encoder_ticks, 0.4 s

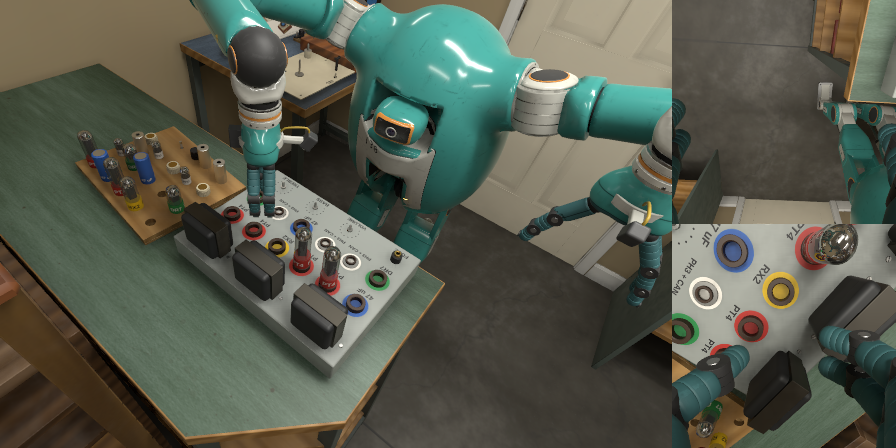R joints 118 46 -87 88 110 -84 23, 490 -53 193, 2 2 -100, 74 68 3, 47, tips 0 -33 145, 12 32 147, -12 32 146. L joints 100 107 -64 114 -64 104 -56, 342 401 273, 0 0 -100, 0 -100 0, 126, tips 0 75 145, 12 -74 147, -12 -74 147. Torso joints 467. Base. Camera 824 298 650, -59 -35 -73, -61 79 11
3389,2573,1056,3053,3305,1095,2304,47,0,-33,145,12,32,147,-12,32,146,3189,3269,1319,3342,1315,3226,1411,126,0,75,145,12,-74,147,-12,-74,147,467,0,0,2048

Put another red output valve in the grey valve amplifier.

3351,2711,1035,3084,3286,1093,2220,48,0,-33,145,12,32,146,-12,32,146,3194,3271,1323,3342,1317,3230,1412,126,0,75,145,12,-74,147,-12,-74,147,465,0,0,2048
